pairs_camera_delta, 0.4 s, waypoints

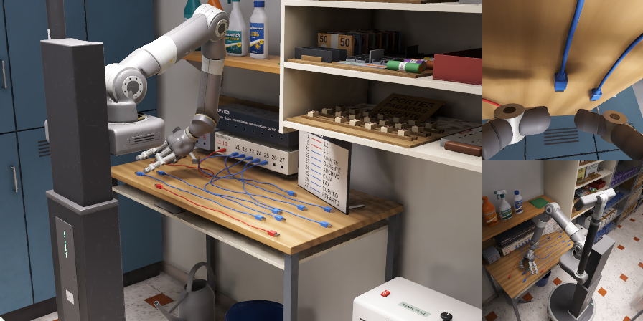R -303 10 2501, -62 58 53, -60 9 -80, 22, tips 0 -24 158, 30 124 157, 0 22 160, -30 122 159. Camera 1544, 0 -96 -27

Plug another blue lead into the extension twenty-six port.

position x=+1 y=+7 z=-4 rotation rx=-0.4 ry=-0.3 rz=+0.0 grip=-1 thumb thumb_x=+0 thumb_y=+0 thumb_z=+0 middle middle_x=+0 middle_y=+0 middle_z=+0 ring ring_x=+0 ring_y=+4 ring_z=-4
